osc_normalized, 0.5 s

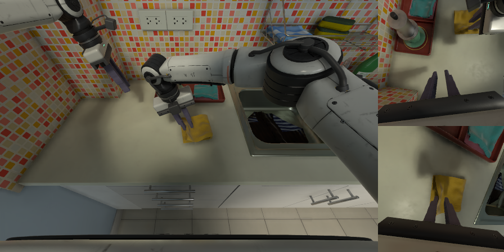R 504 6 43, 5 -31 -95, 14 -94 32, 20. L 619 255 150, 6 -24 -97, -96 -27 0, 24. Base. Head 0 50. Camera 147 0 470, 64 0 -77, 0 -100 0

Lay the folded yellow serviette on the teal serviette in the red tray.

[0.009, 0.041, 0.235, 0.159, 0.019, 0.001, 0.68, 0.000, 0.000, 0.000, 0.000, 0.000, 0.000, 0.62, 0.000, 0.000, 0.000, 0.000, 0.000]
